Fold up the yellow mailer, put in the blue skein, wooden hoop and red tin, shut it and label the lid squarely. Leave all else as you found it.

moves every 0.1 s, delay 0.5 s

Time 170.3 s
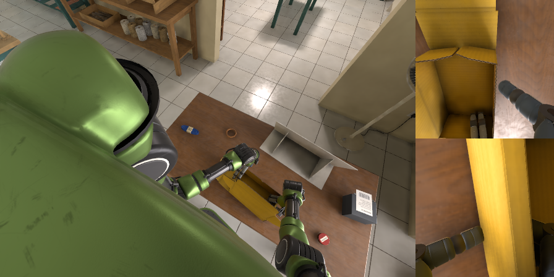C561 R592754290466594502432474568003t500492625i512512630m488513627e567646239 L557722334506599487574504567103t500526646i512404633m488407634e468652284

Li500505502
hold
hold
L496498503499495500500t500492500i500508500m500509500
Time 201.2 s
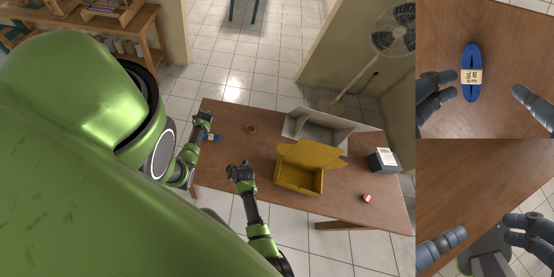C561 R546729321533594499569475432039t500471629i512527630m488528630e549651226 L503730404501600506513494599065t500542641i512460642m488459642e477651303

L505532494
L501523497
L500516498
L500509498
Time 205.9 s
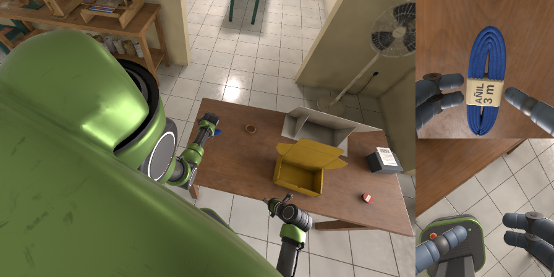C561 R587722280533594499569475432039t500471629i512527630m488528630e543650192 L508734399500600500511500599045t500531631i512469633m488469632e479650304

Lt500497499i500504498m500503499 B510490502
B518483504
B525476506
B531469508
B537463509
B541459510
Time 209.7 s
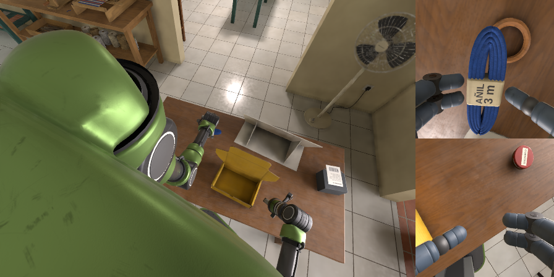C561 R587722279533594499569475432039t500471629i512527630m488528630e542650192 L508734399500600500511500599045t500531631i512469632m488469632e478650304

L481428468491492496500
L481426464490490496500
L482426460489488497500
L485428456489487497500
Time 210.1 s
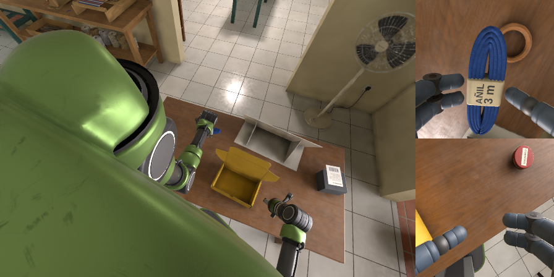C561 R587722279533594499569475432039t500471629i512527630m488528630e543650192 L505724395502600496507503600045t500531631i512469632m488469632e476651299

L490434449488484498500
L498443441488481499500
L509459432488477501500
L519473425489473502500
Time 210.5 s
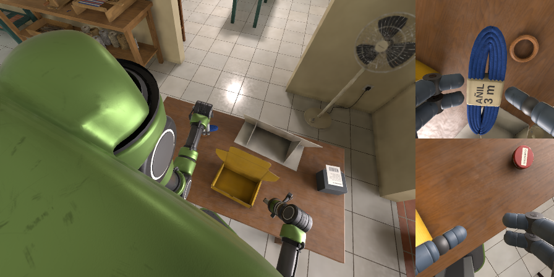C561 R587722279533594499569475432039t500471629i512527630m488528630e543650192 L500702385507599488498512599045t500532631i512469632m488469632e473652291

L522483420492469504500
L522489419495466505500
L520499422500465506500
L521512429504465506500
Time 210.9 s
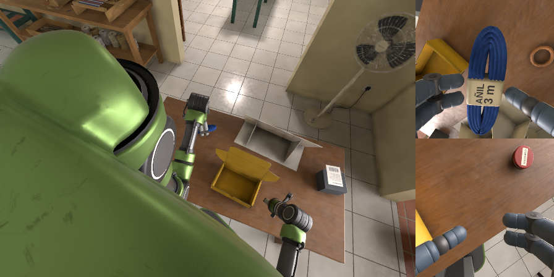C561 R587722279533594499569475432039t500471629i512527630m488528630e543650192 L499684369512597479480524595045t500532631i512469632m488469632e472652285

L525531441507469506500
L531547452509473505500
L536560462509478504500
L540566468509481503500
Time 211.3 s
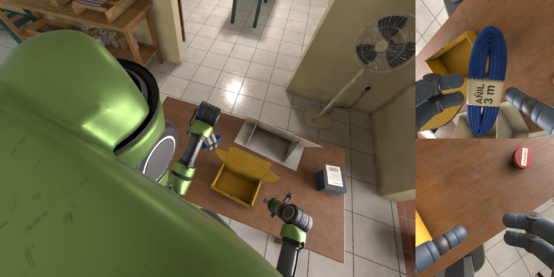C561 R587722280533594499569475432039t500471629i512527630m488528630e543650192 L506680345516596477449528582045t500532631i512469632m488469632e464651274

L542570473509484504500
L542570476508486504500
L539565480507488505500
L534558483505490505500
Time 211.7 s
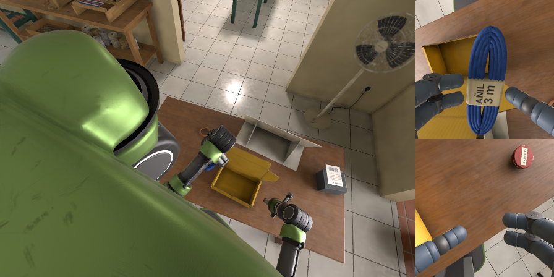C561 R588722280533594499569475432039t500471629i512527630m488528630e543650193 L515691329515598490426518564045t500532631i512469632m488469632e453649271

L526544487504492504500
L518531490
L510517494501497501500
hold
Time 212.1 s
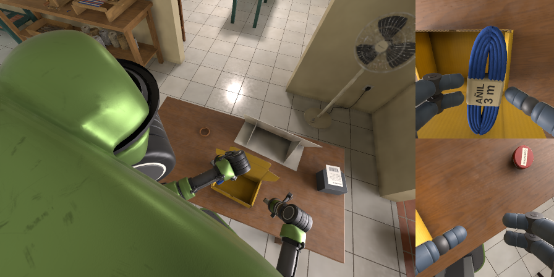C561 R587722280533594499569475432039t500471629i512527630m488528630e543650192 L527712322511599501415509553045t500532631i512469632m488469632e456651280

hold
hold
hold
hold
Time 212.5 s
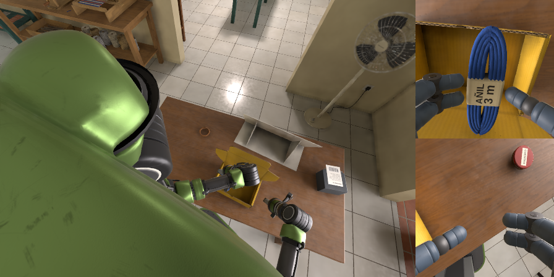C561 R587722280533594499569475432039t500471629i512527630m488528630e542650192 L534724318507600505412504547045t500532631i512469632m488469632e463652284

hold
hold
L499500500
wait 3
L501503503499500501500
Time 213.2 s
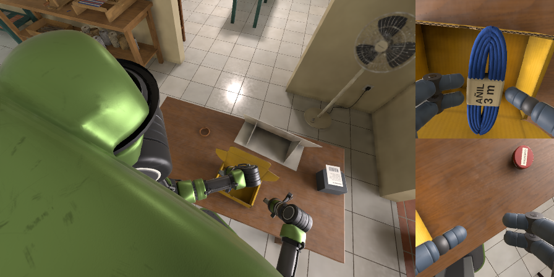C561 R587722280533594499569475432039t500471629i512527630m488528630e543650192 L534725318507600505412504546045t500532631i512469632m488469632e464652284

L503508506498500503500
L506518511497500505500
L507527513496500507500
L506537511
L503544507
L501546503
L499544500
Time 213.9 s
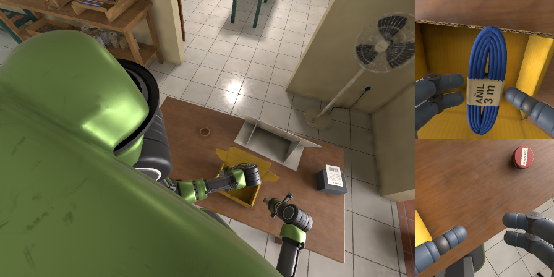C561 R587722280533594499569475432039t500471629i512527630m488528630e543650192 L535726319506600503411504546045t500532631i512469632m488469632e468652285

L499537499
L499529499
L499521499
L499515499
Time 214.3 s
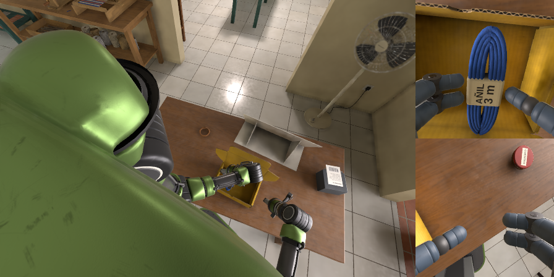C561 R587722280533594499569475432039t500471629i512527630m488528630e542650192 L536737323500600500411500546045t500532631i512469632m488469632e476652288

L499509499
hold
hold
hold
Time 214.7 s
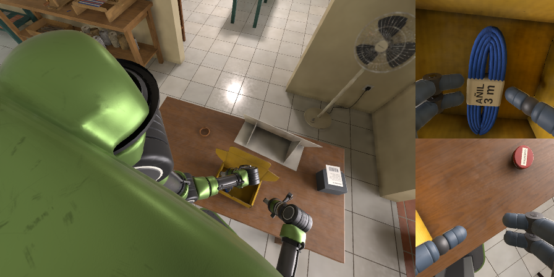C561 R587722280533594499569475432039t500471629i512527630m488528630e543650192 L536749323500600500411500546045t500532631i512469632m488469632e481652289

hold
Lt500498499i500502499m500502499
Lt500501500i500501500m500501500
Lt500502502i500499502m500498502
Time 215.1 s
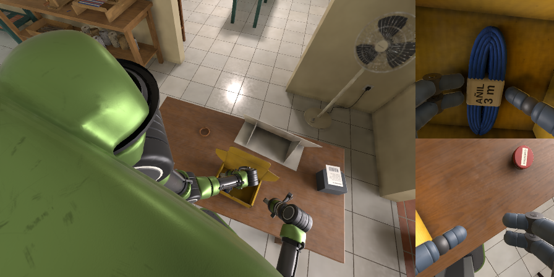C561 R587722280533594499569475432039t500471629i512527630m488528630e542650192 L536752323500600500411500546045t500532631i512469632m488469632e482652290

Lt500503505i500497505m500497505
Lt500503506i500496506m500496506
hold
Lt500502503
Lm500498502
L499500499i500499501m500498501
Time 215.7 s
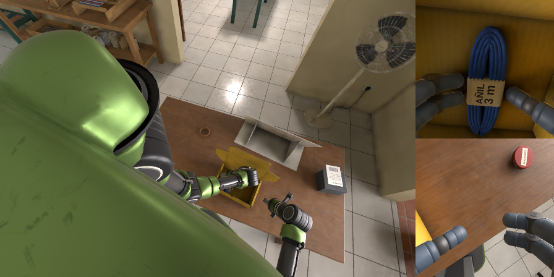C561 R587722280533594499569475432039t500471629i512527630m488528630e542650192 L536752323500600500411500546048t500534632i512468633m488468633e482652290

L499499500t500503501i500499501
L499494500
L499486500t500503501m500498501
L499473499m500499500
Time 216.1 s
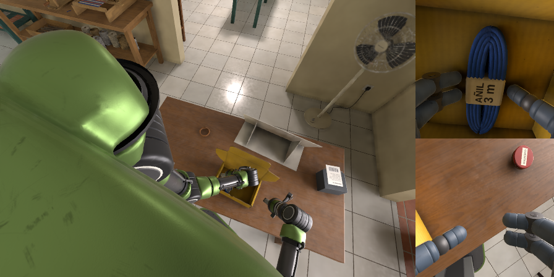C561 R587722280533594499569475432039t500471629i512527630m488528630e543650193 L537752323500600501411500546053t500535637i512465638m488466638e482652290

L499458499t500501500i500499500m500499500
L498447496501500499500
L496440493502500497500m500499499
L494445490503500495500i500499500
L493456489504500494500m500499500
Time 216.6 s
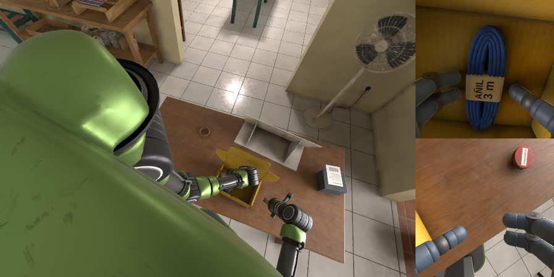C561 R587722280533594499569475432039t500471629i512527630m488528630e542650192 L536748323500600500411500546057t500538638i512464639m488464639e480652289

L494471491
L496484494502500497500
Li500499500
hold
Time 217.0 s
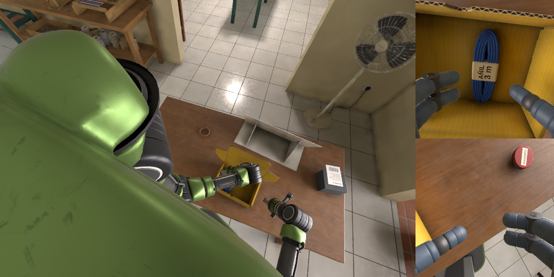C561 R587722280533594499569475432039t500471629i512527630m488528630e542650192 L536732321503600502411502546058t500539638i512463639m488463638e471652286

hold
hold
L494497501t500497494i500504494m500504494
L487494504t500489492i500512492m500512492
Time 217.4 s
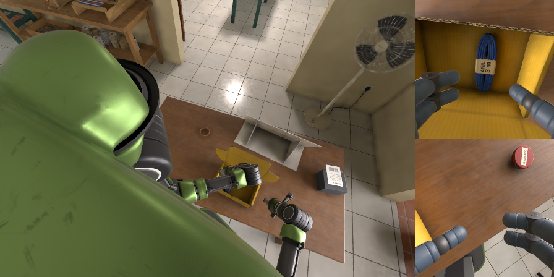C561 R587722280533594499569475432039t500471629i512527630m488528630e543650192 L535725319507600505412504546059t500539638i512463639m488462639e466652284

L474489509t500489493
L462484516t500490496i500510496m500510496
L448477524500500501500t500497497i500503498m500503498
L437472532t500497499i500503499m500503499
L434470542499500502500t500497499
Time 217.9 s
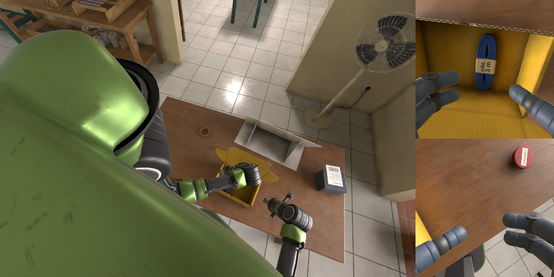C561 R587722280533594499569475432039t500471629i512527630m488528630e542650192 L534724319507600505412504546054t500537635i512465636m488465636e465652284

L436470551499500502500t500498500
L443473562499500503500t500498500i500502500m500502500
L450475570t500501500i500500501m500500501
L457477577500500503500t500500501i500501500m500501500
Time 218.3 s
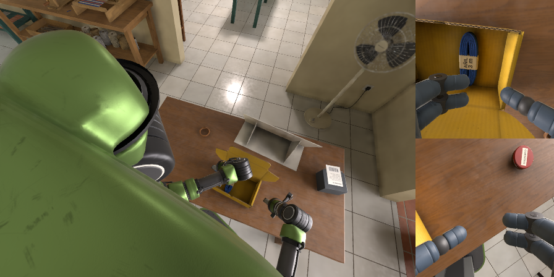C561 R587722280533594499569475432039t500471629i512527630m488528630e542650192 L523719325507600504412504546034t500526629i512475630m488475630e458651281

L463480581500500504500
L478486585499500504500
L494492585
L510498578499500503500
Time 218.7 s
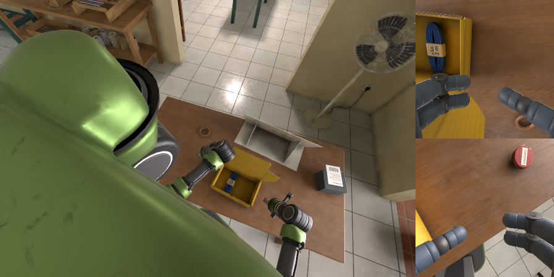C561 R588722280533594499569475432039t500471629i512527630m488528630e543650193 L503710343505600502411504546029t500524629i512477630m488477630e458650271

L519502566
L520503549
L516502532
L510501518
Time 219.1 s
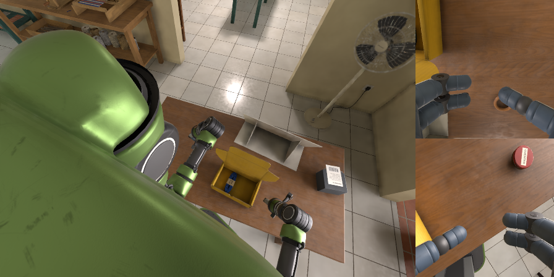C561 R587722280533594499569475432039t500471629i512527630m488528630e543650192 L494705368502600500411502546029t500524630i512477630m488477630e470652282

hold
hold
hold
hold
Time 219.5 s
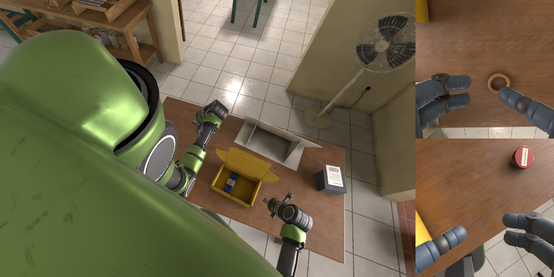C561 R587722279533594499569475432039t500471629i512527630m488528630e542650192 L499706385500600499411501546029t500524630i512477630m488477630e478651299

hold
hold
R500504499e500505500 L500503499e500504500
R499512499e500512500 L499511499e500512500
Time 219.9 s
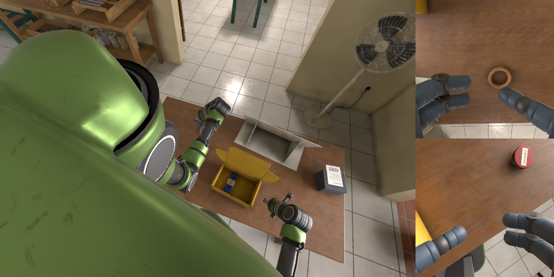C561 R587722279533594499569475432039t500471629i512527630m488528630e543650192 L501706388500600500411500546029t500524630i512477630m488477630e479651301

R499522499e500521500 L499521498e500520500
R499530499e501526501 L499530499e500526501
R500534499e501529501 L500534499e501528501
R500532499e500529501 L500532499e501529501
R500530499e500529501 L500530499e501529501
R500528499e500529500 L500528499e500529500
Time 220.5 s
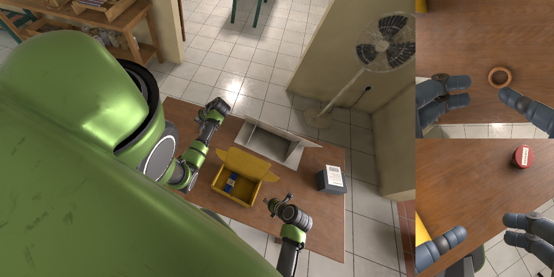C561 R587722279533594499569475432039t500471629i512527630m488528630e543651192 L501707388500600500411500546029t500524630i512477630m488477630e479652301

R500527499e500529500 L499527499e500529501
R500523499e500529500 L499523499e500529501
R500515499e500522499 Le500522501
L500507499
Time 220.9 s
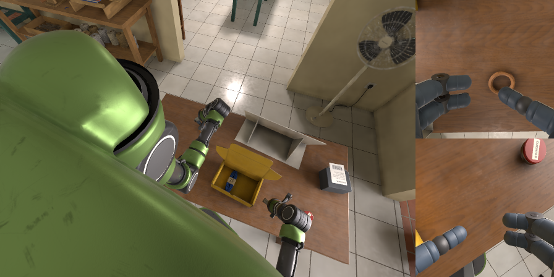C561 R587723279533594499569475432039t500471629i512527630m488528630e543652192 L501708388500600500411500546029t500524630i512477630m488477630e479652301

hold
R499501499
hold
hold
